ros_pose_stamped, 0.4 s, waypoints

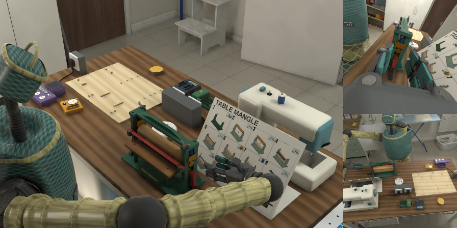R 698 14 196, -67 70 -26, 72 69 0, 42. Base. Camera 592 -1128 1204, -3 82 -57, 100 3 -1
pose: {position: {x: 0.6977, y: 0.0136, z: 0.1957}, orientation: {x: -0.310, y: -0.731, z: -0.239, w: 0.559}}
gripper: {position: 0.0423}
base: {forward: 0.0000, left: 0.0000, turn_left: 0.000}

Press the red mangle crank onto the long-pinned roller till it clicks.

pose: {position: {x: 0.6980, y: 0.0139, z: 0.2140}, orientation: {x: -0.310, y: -0.730, z: -0.239, w: 0.560}}
base: {forward: -0.0001, left: 0.0000, turn_left: 0.000}
